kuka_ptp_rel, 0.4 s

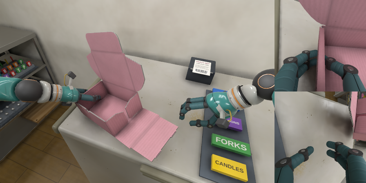R joints 78 75 -36 92 114 -79 -56, 549 -216 857, 0 62 -78, 3 78 62, 29, tips 0 -24 144, 12 22 146, -12 22 146. L joints 84 84 -69 124 -145 27 -11, 574 145 820, 64 -54 -54, -41 -84 35, 3, tips 0 8 141, 12 -12 145, -12 -13 145. Torso joints 346. Base. Camera 193 -158 1269, 70 24 -68, 32 -95 0

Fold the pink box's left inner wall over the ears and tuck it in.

R: PTP_REL {A1 0.01, A2 0.02, A3 0.03, A4 0.23, A5 -0.35, A6 0.08, A7 -0.19}
R: GRIP(39.2)
L: GRIP(0.5)
L: SET_thumb({thumb_x 0.0, thumb_y 1.0, thumb_z 1.0})
L: SET_middle({middle_x 0.0, middle_y 1.0, middle_z -1.0})
